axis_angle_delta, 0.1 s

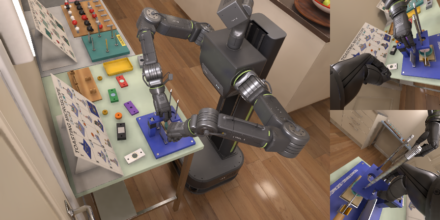R 436 113 130, -3 1 -100, 1 100 1, 25, tips 12 19 104, 21 56 105, 5 57 105, -9 36 47, -18 35 42. L 473 279 201, 0 0 -100, -67 74 0, 0, tips 12 -35 104, 20 -42 105, 5 -42 105, -8 -35 51, -18 -34 46. Base. Camera 803 759 1046, -32 -56 -76, -90 43 6

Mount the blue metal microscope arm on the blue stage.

right position: 0.0 -0.1 -0.7; rotation: -0.06 -1.00 0.00 3.8; gripper: 1.0; thumb: 0.3 3.0 -1.2; index: -0.3 -1.5 -0.5; middle: 0.0 -1.5 -0.6; ring: 0.0 -0.1 0.0; little: 0.0 0.0 0.0
left position: 0.0 0.0 0.0; thumb: 0.0 -0.4 -0.1; index: -0.1 0.3 -0.1; middle: 0.0 0.1 -0.1; ring: 0.0 0.0 0.0; little: 0.0 0.0 0.0
base: 0.0 0.0 0.0
